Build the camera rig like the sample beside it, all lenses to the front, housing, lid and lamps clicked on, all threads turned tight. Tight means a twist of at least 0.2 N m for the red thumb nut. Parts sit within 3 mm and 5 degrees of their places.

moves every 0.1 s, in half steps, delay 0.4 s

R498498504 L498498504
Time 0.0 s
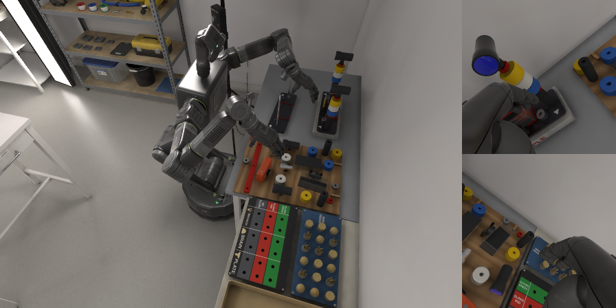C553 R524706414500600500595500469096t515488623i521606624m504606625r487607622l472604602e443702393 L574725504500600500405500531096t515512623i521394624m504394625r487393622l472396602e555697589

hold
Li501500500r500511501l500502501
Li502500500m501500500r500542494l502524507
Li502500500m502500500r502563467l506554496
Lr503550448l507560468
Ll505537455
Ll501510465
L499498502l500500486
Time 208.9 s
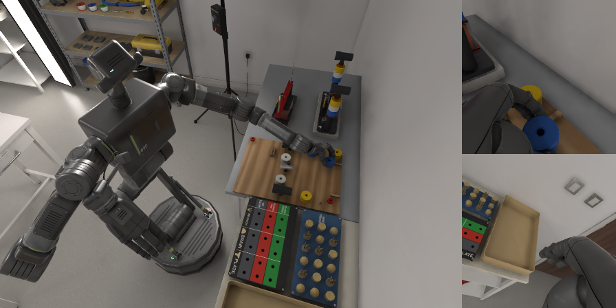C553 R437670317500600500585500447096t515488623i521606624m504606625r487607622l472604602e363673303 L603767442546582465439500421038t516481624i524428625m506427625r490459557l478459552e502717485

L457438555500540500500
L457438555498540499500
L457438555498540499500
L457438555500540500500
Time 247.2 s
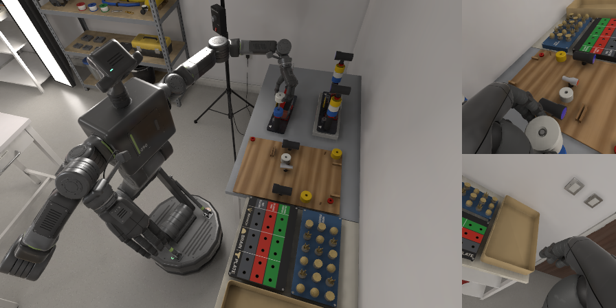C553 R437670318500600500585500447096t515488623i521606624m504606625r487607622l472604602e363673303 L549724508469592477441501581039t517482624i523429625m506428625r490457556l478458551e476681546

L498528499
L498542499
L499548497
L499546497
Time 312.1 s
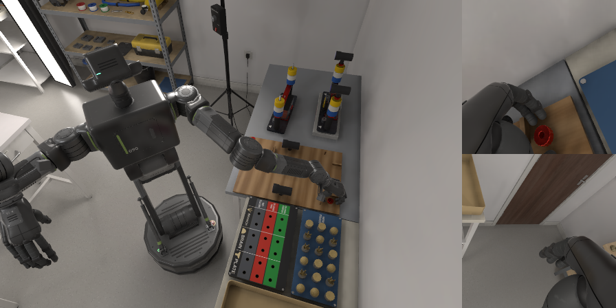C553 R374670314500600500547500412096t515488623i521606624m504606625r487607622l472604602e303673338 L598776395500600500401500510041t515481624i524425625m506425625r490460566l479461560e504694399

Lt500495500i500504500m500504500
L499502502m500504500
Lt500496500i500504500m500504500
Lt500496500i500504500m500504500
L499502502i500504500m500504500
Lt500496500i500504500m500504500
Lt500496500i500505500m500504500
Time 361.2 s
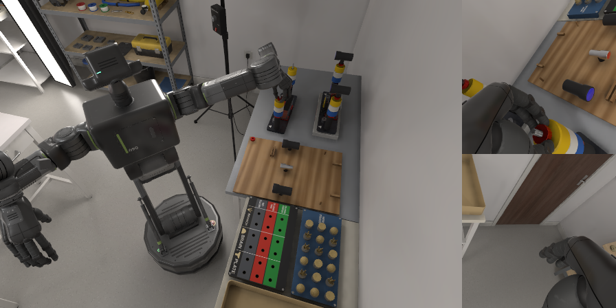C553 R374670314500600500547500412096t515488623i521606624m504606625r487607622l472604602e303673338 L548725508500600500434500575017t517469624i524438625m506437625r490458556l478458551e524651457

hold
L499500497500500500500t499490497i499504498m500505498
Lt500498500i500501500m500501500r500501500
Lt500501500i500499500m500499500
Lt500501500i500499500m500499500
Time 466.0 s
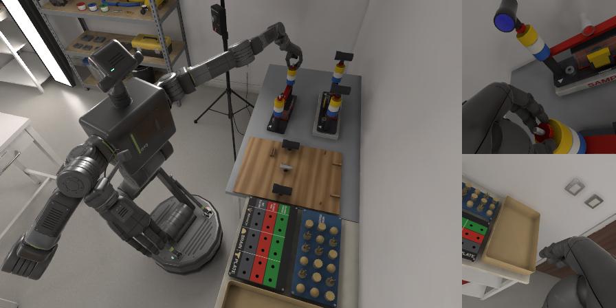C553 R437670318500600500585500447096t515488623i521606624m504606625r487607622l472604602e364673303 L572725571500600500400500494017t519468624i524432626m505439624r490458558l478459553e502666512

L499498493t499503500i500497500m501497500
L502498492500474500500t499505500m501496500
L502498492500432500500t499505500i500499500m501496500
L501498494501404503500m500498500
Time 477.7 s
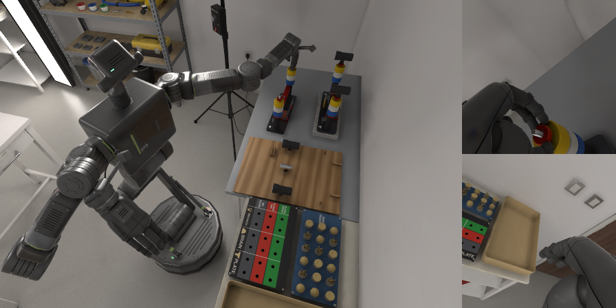C553 R437670318500600500585500447096t515488623i521606624m504606625r487607622l472604602e364673303 L572725570500600500470500405021t515470623i524433625m506436624r490460564l479460558e510679490

L498496499500586500500t500480493i498507498m500508497r500500497l500500498
L498498499500590500500i498509497m501508497l500499498
L499498497500598500500t494478491i498512496m501508497r500499497l500499498
L500498496501596498500t492475490i499515496m501508497l500499498e468478591
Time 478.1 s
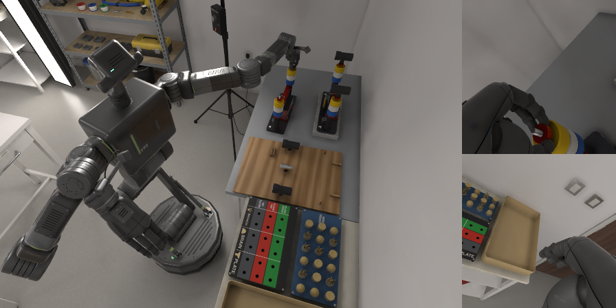C553 R437670318500600500585500447096t515488623i521606624m504606625r487607622l472604602e364673303 L571725570500600499443499418016t518468623i524437624m505438624r490460561l479460555e510675489

L502498492501570498500t489476490i499516495l500499498
L500496491500542500500t486477490r499499499
L498496495500520500500t485477490i498513495l500499499
Lt485477490i498511496m501510495r500498499
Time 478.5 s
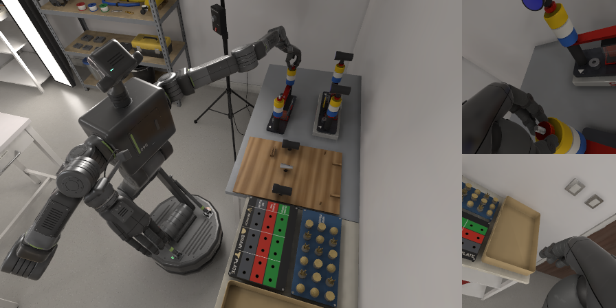C553 R437670318500600500585500447096t515488623i521606624m504606625r487607622l472604602e364673303 L571725571499600500405499468013t526466623i523434625m505441623r490459558l479459553e506665501

L497496496500502500500
Lt483477490i498510497m501509496
Lt491484494i499507498m500507497
Lt496495498i500502499m500502499
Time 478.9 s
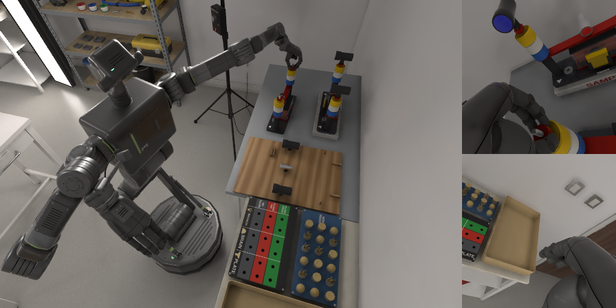C553 R437670318500600500585500447096t515488623i521606624m504606625r487607622l472604602e364673303 L571725570500600500400500494012t525465623i524438624m505439624r490458556l478458551e502664510

Lt500501500i500500499m501500500r500501500
Lt500502500i500499500m501499500
Lt499502500i500499500m500498500
Lt498503500i500498500m500498500
Lt496508501i500494500m500494500r500500502l500501501
Lt493510501i500493500m501492500r500503503l500502504
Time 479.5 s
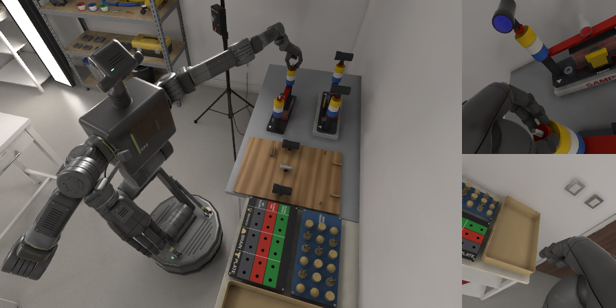C553 R437670318500600500585500447096t515488623i521606624m504606625r487607622l472604602e364673303 L571725570500600500400500494014t526466623i524437624m505437624r490458556l478458551e502664511

Lt493508501i500495501m501493501r500501506l501503504
Lt494504501i500497501m501497501r500501504l501501505
Lr500500503
Lt498501500r500500502l500500503
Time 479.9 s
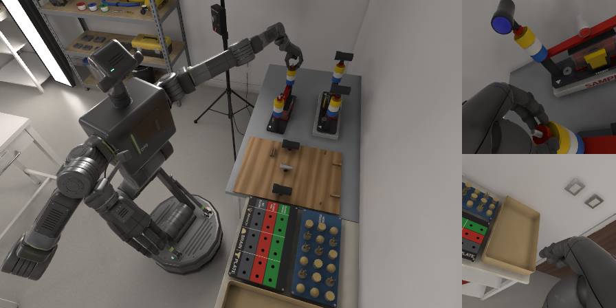C553 R437670318500600500585500447096t515488623i521606624m504606625r487607622l472604602e364673303 L571725570500600500400500495025t523472623i524432624m505432624r490458557l478459552e502664511

Lr500500502
Lt499501500r500500502l500500502
Lt499500500r500500502
hold
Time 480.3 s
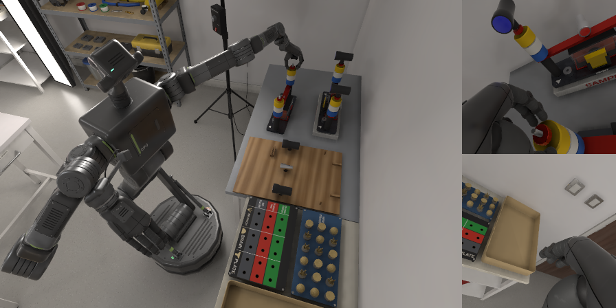C553 R437670318500600500585500447096t515488623i521606624m504606625r487607622l472604602e364673303 L571725570500600500400500495035t516478624i524428625m506427625r491460563l479461557e502664511

Lr499500502
hold
hold
L497496496
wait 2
L499492497
L499476497
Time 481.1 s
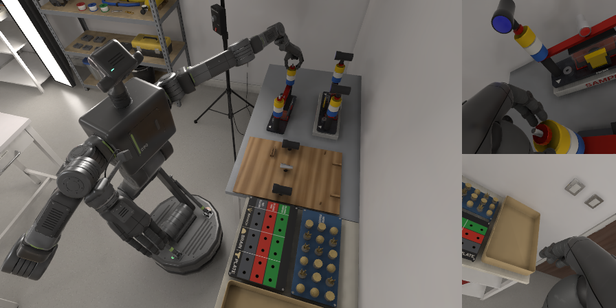C553 R437670318500600500585500447096t515488623i521606624m504606625r487607622l472604602e364673303 L571725570500600500400500495036t515479624i524428625m506427625r490460566l478461559e502664511

L499462497
L498468499
hold
hold
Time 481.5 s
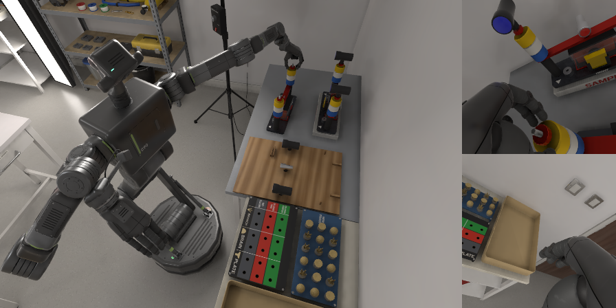C553 R438670318500600500585500447096t515488623i521606624m504606625r487607622l472604602e364673303 L571724570500600500400500495036t515479624i524428625m506427625r490460566l478461559e502664511

hold
hold
hold
Lt500504501i499495501m500504498
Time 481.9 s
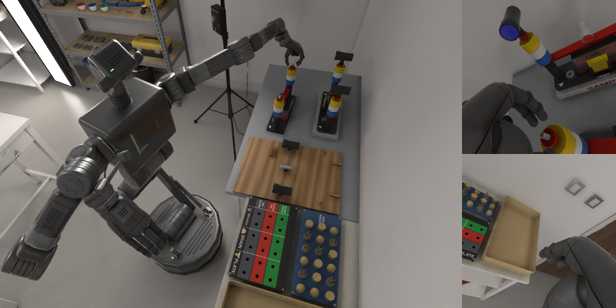C553 R437670318500600500585500447096t515488623i521606624m504606625r487607622l472604602e364673303 L571720570500600500400500495036t515479624i524428625m506427625r490460566l478461559e502662510

Lt500514502i497484502m499517487
Lt500525500i496473500m499528467
Lt500527498i495473498m500522459
Lt500520497i494483496m501510466
Li495493498m501502485
Lm501501494
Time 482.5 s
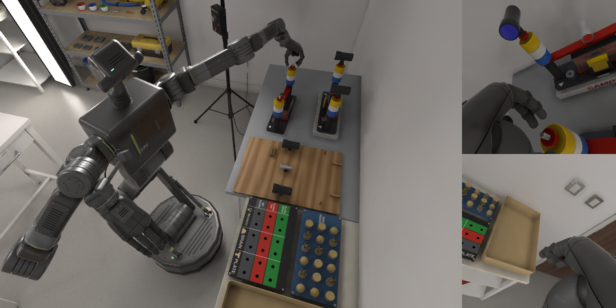C553 R437670318500600500585500447096t515488623i521606624m504606625r487607622l472604602e364673303 L571720570500600500400500495041t515484625i523421627m506434621r490460566l478461559e502662510

Lm500500497
hold
Le508518493
Le513536487
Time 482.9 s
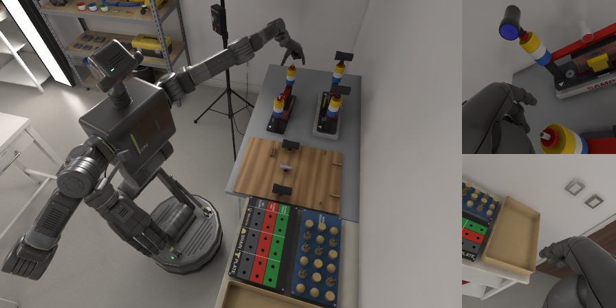C553 R437670318500600500585500447096t515488623i521606624m504606625r487607622l472604602e364673303 L571720570500600500400500495071t515511623i516394624m506457577r490460566l478461559e502662510

Le515548487
Le512548490
Le509550495
Le506552501
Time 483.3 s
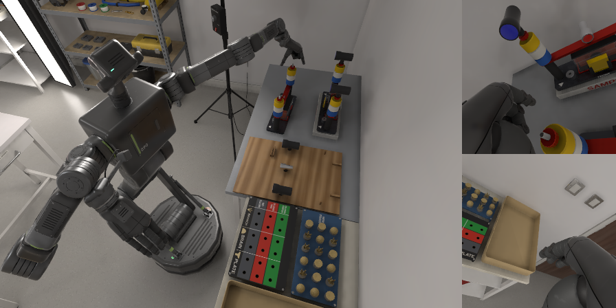C553 R437670318500600500585500447096t515488623i521606624m504606625r487607622l472604602e364673303 L571720570500600500400500495072t515512623i515394624m506457575r490460566l478461559e502663510

Re503502499 Le502556505
Le498554508
Re495496502 Le494550513
Le491550518
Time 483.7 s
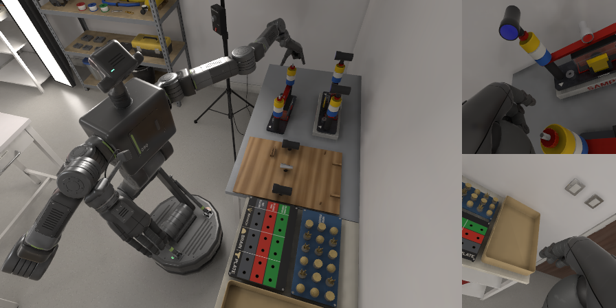C553 R438670318500600500585500447096t515488623i521606624m504606625r487607622l472604602e364673303 L571720570500600500400500495072t515512623i515394624m506457574r490460566l478461559e505673508

Le487548522
Le485544526
Le482540527
Le478538531
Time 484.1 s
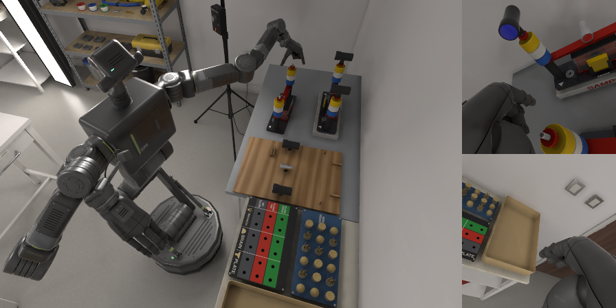C553 R438670318500600500585500447096t515488623i521606624m504606625r487607622l472604602e365673303 L571720570500600500400500495072t515512623i515394624m506457574r490460566l478461559e505684509

Le476532535
Le473528536
Le475520537
hold
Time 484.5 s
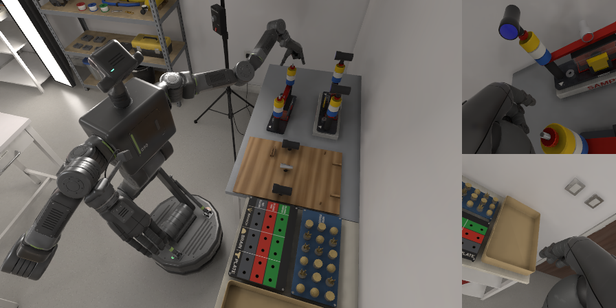C553 R437670318500600500585500447096t515488623i521606624m504606625r487607622l472604602e364673303 L571720570500600500400500495072t515512623i515394624m506457574r490460566l478461559e502694514

hold
hold
L499498497500500500500
hold
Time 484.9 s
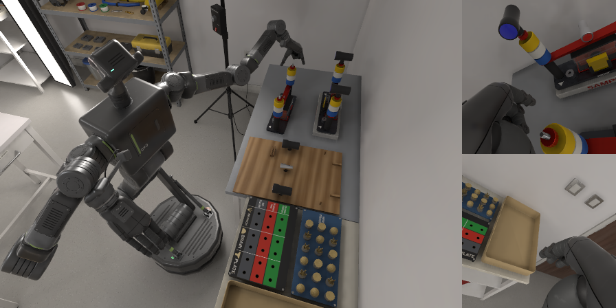C553 R437670318500600500585500447096t515488623i521606624m504606625r487607622l472604602e364673303 L571720570500600500400500495072t515512623i515394624m506457574r490460566l478461559e496700521

L498486499
L496466498
L495454487
L493456465500502500500
L491466437500504500500t500495501i500505501
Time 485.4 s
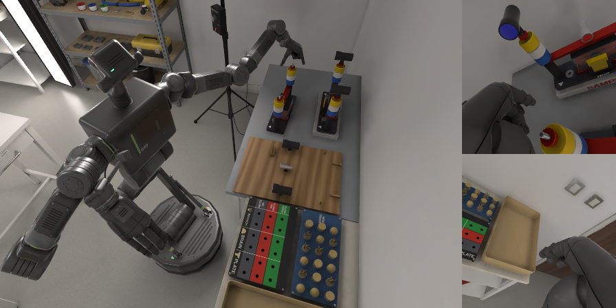C553 R437670318500600500585500447096t515488623i521606624m504606625r487607622l472604602e364673303 L571720570500600500400500495072t515512623i515394624m506457574r490460566l478461559e496700522

L488478412500506500500t500489502i500511502
L484490396499506502500t500492501i500508501
L483494389499508502500t500494500i500506500
L483496389500508500500t500497500i500504500
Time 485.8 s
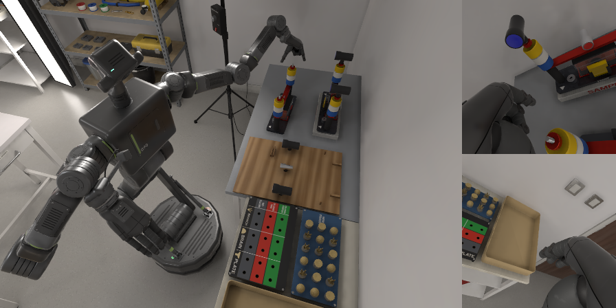C553 R437670318500600500585500447096t515488623i521606624m504606625r487607622l472604602e364673303 L571713567500600500400500495072t515512623i515394624m506457574r490460566l478461559e497698521

L483498389498508499500t500499500i500501500
L483500389497508501500t500491501i500509501m500500499r500500499l501500499
L483498391499508502500t500498500i500501500m501500500l501500500
L483502391499508502500t500495500i500505500m500500499
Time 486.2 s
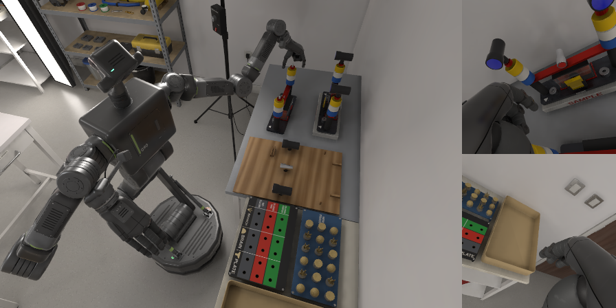C553 R437670318500600500585500447096t515488623i521606624m504606625r487607622l472604602e364673303 L568710547500600500400500500056t515502625i515405625m506457574r490460566l478461559e500709510

L484508392499506502500t500502499i500496499m500500501e495532433
L484516392499506502500e492532431
L483522394500508500500
L483532398500508500500
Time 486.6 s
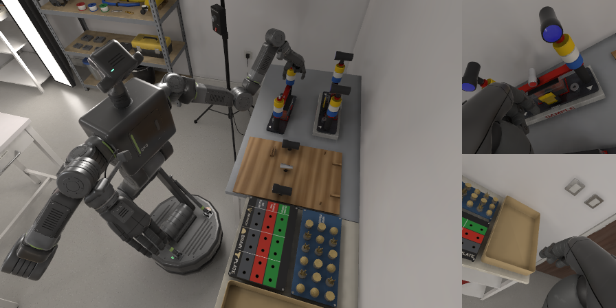C553 R437670318500600500585500447096t515488623i521606624m504606625r487607622l472604602e364673303 L565710524500600500400500505047t515496625i515412626m506457574r490460566l479461559e500718497

L484542401499506502500
L486548406499506502500m500500499
L485550408498506499500
L486552406498506499500
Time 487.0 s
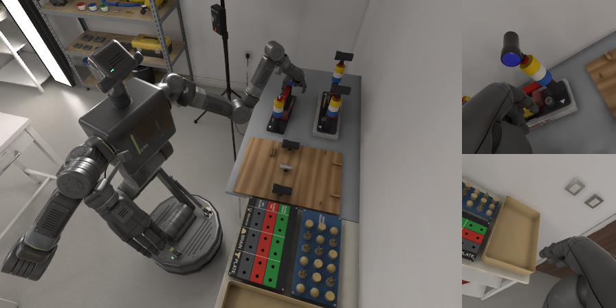C553 R437670318500600500585500447096t515488623i521606624m504606625r487607622l472604602e364673303 L562713501500600501401500510051t515498624i515408625m506457575r490460566l479461559e498725483

L485552408500506500500e458540464
L485552408500508500500e459542493
L485554408500508500500e460540518
L486554411500506500500e465534521
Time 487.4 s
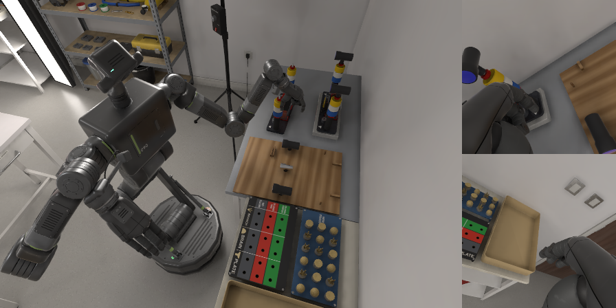C553 R437670318500600500585500447096t515488623i521606624m504606625r487607622l472604602e364673303 L559723481500600500401500515051t515498624i515408625m506456574r490460566l479461559e491734472

L487556409497506501500e468528515
L487558413497506501500e472524515
L489560423498506499500e473520514
L491562446e472520506
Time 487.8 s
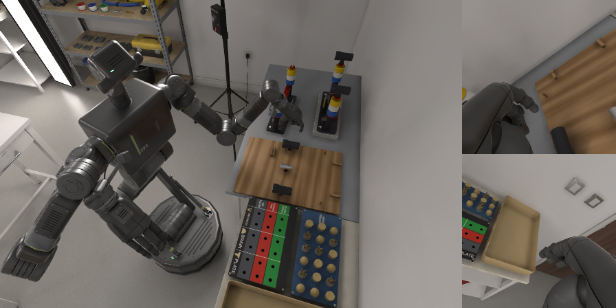C553 R437670318500600500585500447096t515488623i521606624m504606625r487607622l472604602e364673303 L556734461500600501402500520051t515498624i515408625m506457574r490460566l479461559e482743469

L495562471e473520514
L497546492e481514515
L499522502
hold
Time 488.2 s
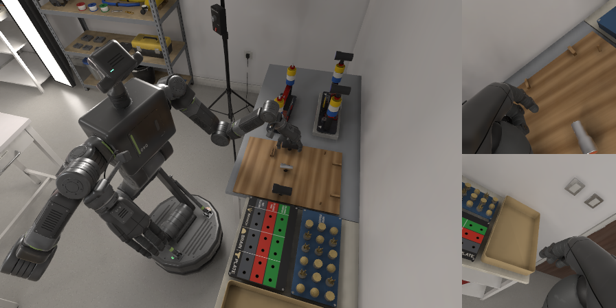C553 R437670318500600500585500447096t515488623i521606624m504606625r487607622l472604602e364673303 L554747443500600501403500524051t515498624i515408625m506457574r490460566l479461559e476748472

hold
hold
hold
hold
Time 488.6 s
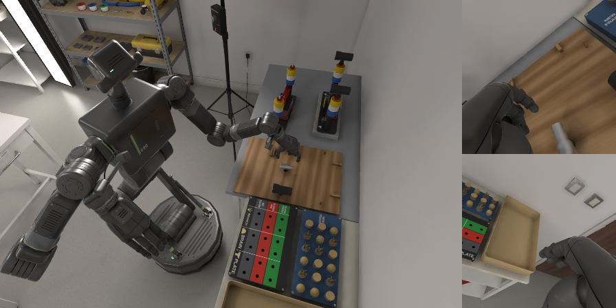C553 R437670318500600500585500447096t515488623i521606624m504606625r487607622l472604602e364673303 L553756438500600500403500524051t515498624i515408625m506457574r490460566l479461559e472751474

L500498504
L502498505
hold
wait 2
L499512502
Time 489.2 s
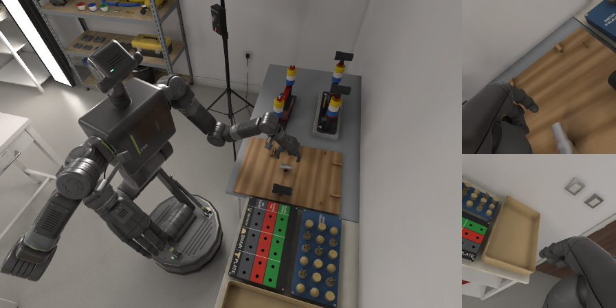C553 R437670318500600500585500447096t515488623i521606624m504606625r487607622l472604602e364673303 L553756438500600500403500524051t515498624i515408625m506457574r490460566l479461559e472751474

L500524500
L501538498
L501544498
L500546500
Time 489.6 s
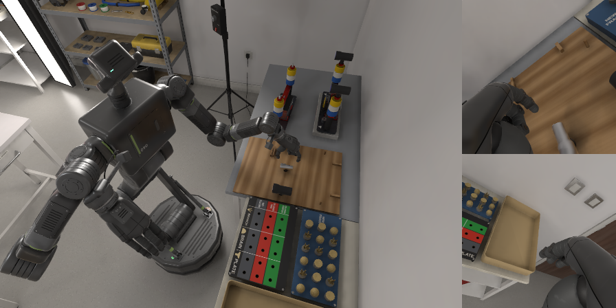C553 R437670318500600500585500447096t515488623i521606624m504606625r487607622l472604602e364673303 L554756439500600500403500524051t515498624i515408625m506457574r490460566l479461559e472751474

L499542502
L498532504e491506513
L501522503e498502517
hold
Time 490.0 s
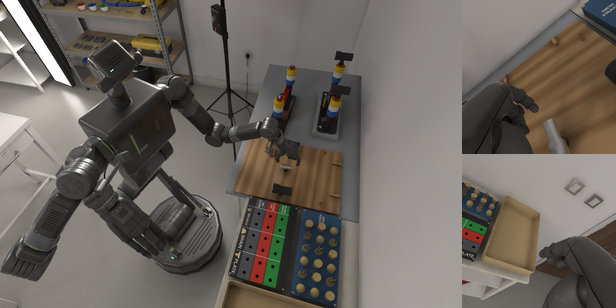C553 R437670318500600500585500447096t515488623i521606624m504606625r487607622l472604602e364673303 L554765438500600500403500524051t515498624i515408625m506457574r490460566l479461559e469753475

L499502502
hold
hold
Lt500496500i500505500
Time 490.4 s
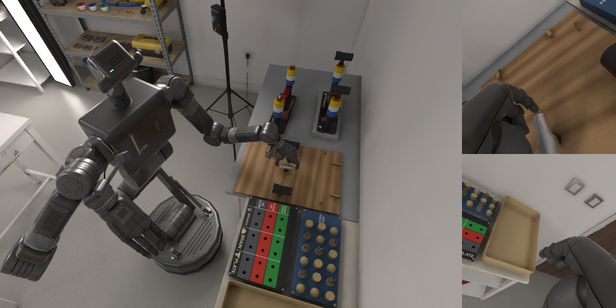C553 R437670318500600500585500447096t515488623i521606624m504606625r487607622l472604602e364673303 L554771438500600500403500524051t515498624i515408625m506457574r490460566l479461559e467754477

Lt500494500i500507500
Lt500494500i500507500
Lt500494500i500507500
Lt500495500i500506500
Lt500495500i500506500
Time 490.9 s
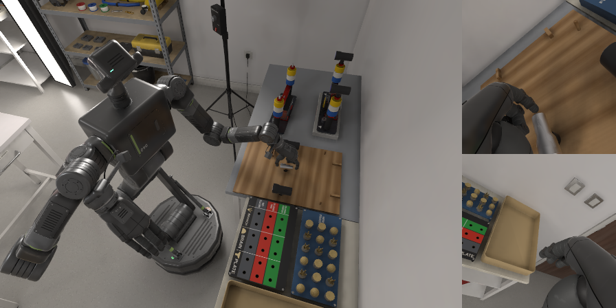C553 R437670318500600500585500447096t515488623i521606624m504606625r487607622l472604602e364673303 L554771438500600500403500524050t515498624i515409625m506457574r490460566l479461559e467754478

hold
Lt501484499i501516499m500500498r500499498l500500499
Lt502473496i503526495m500500497r500500497l500500497
Lt502469494i503530493m500500497
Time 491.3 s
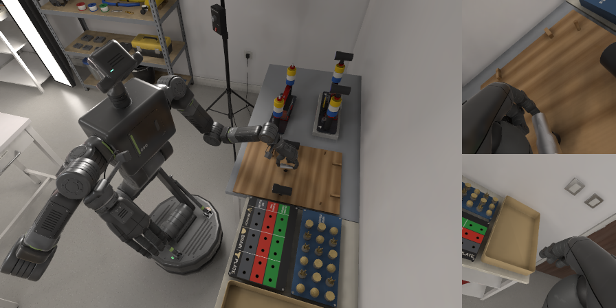C553 R437670318500600500585500447096t515488623i521606624m504606625r487607622l472604602e364673303 L554771438500600500403500524038t515490624i515418625m506457574r490460566l479461559e467754478

Lt502468494i503531493m500500497r500500497l501500498
Lm500500497r500500497l501499498
Lm500500497l501499498
Lt503468493m500500497r500500497l500500498
Lm500500497l500500498
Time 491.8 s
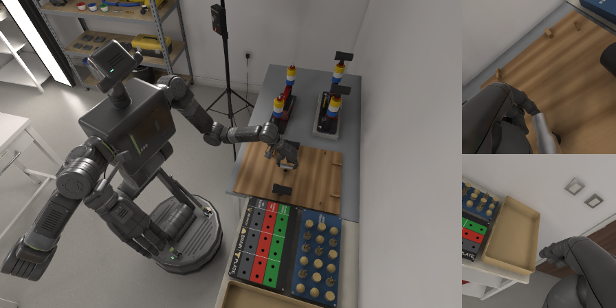C553 R437670318500600500585500447096t515488623i521606624m504606625r487607622l472604602e364673303 L554771438500600500403500524035t515489624i515420625m506456571r490460563l479460557e467754478

hold
Lm500500497r500499498l500499498
hold
L500496500
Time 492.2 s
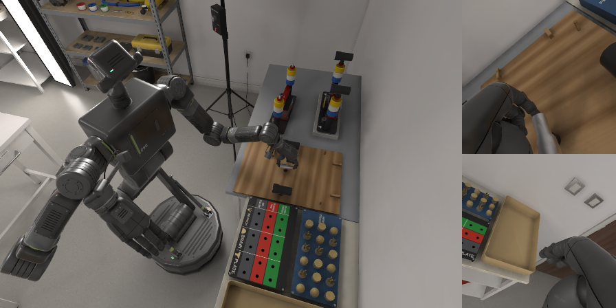C553 R437670318500600500585500447096t515488623i521606624m504606625r487607622l472604602e364673303 L554771438500600500403500524035t515488624i515420625m506456567r490460560l479460554e467754478

L499480502m500499499r500499499l500499499
L499458502
L501432503
L501414503i503532492r500499499
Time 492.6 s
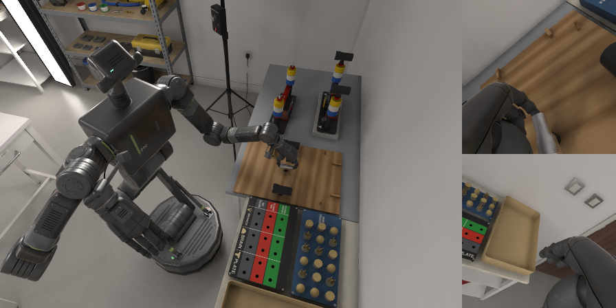C553 R437670318500600500585500447096t515488623i521606624m504606625r487607622l472604602e364673303 L554771438500600500403500524035t515488624i515420625m506456564r490459557l478459552e467754478

L500398509
L500390518502502501500
L501390534
L503394548
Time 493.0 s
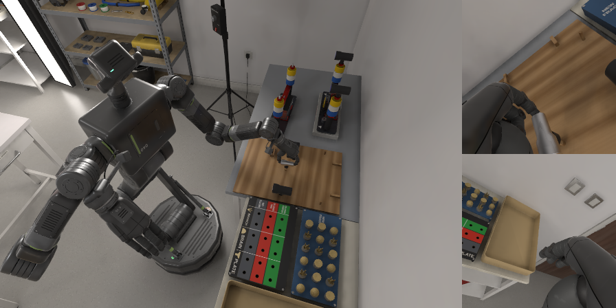C553 R437670318500600500585500447096t515488623i521606624m504606625r487607622l472604602e364673303 L554761438500600500403500524035t515488624i515419625m506455563r490459557l478458551e470752477

L503396562500502500500
L504402569t500469494r499499500
L504410573499502502500
L505418580499502502500e542448554
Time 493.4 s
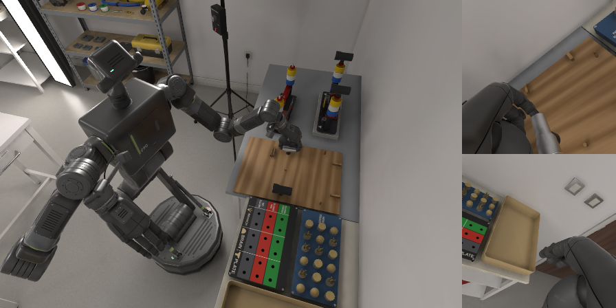C553 R437670318500600500585500447096t515488623i521606624m504606625r487607622l472604602e364673303 L554739443500600501403500525035t516488624i513420625m506455563r490458556l478458551e480745476

L506430592500504500500e532448589
L505446603e516454608
L505464612498504499500e497460619
L505482616e479466624
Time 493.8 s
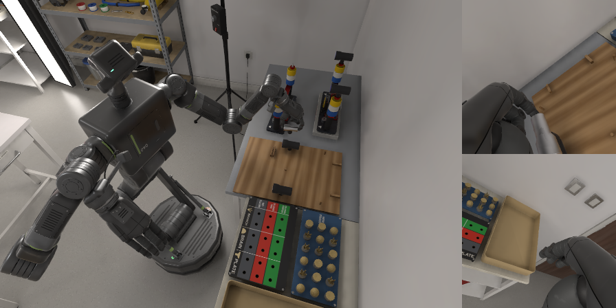C553 R437670318500600500585500447096t515488623i521606624m504606625r487607622l472604602e364673303 L555720457499600500404499527036t515488624i513420625m506455563r490457556l478458551e491735480

L505492616500504500500e467466622
L506498614e458462617
L506504614500504500500e451464603
L507510613e457478573
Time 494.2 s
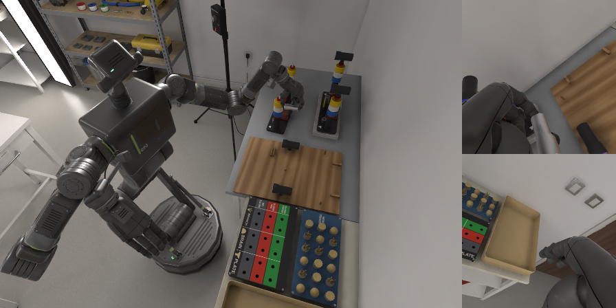C553 R437670318500600500585500447096t515488623i521606624m504606625r487607622l472604602e364673303 L557710479500600500404500529036t514488624i513420625m506455563r489457556l478458551e494725501

L506522610500504500500
L506536606
L506550601500502500500
L506564592500502500500
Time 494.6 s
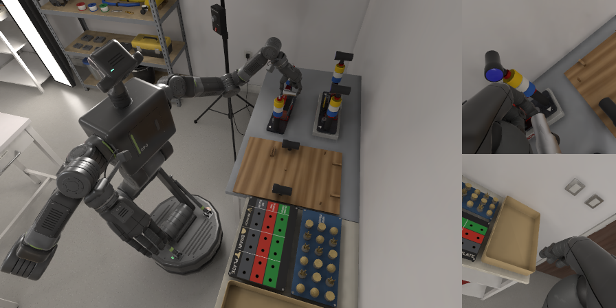C553 R437670318500600500585500447096t515488623i521606624m504606625r487607622l472604602e364673303 L558711503500600500405499532036t514488624i513420625m506455563r489457556l478458551e486718525

L504572582
L502572572503502499500
L501566547
L499554524
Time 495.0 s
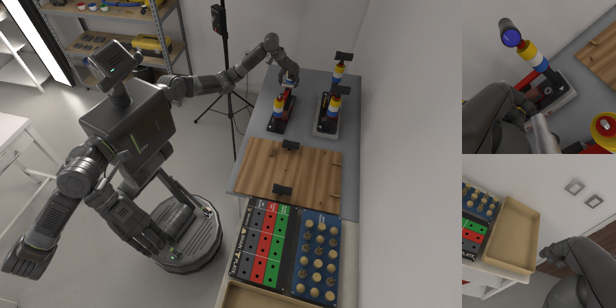C553 R437670318500600500585500447096t515488623i521606624m504606625r487607622l472604602e364673303 L560719525499600499406500534036t514488624i513420625m506455563r489457556l478458551e479719532

L499532506
Lt500468493
hold
hold
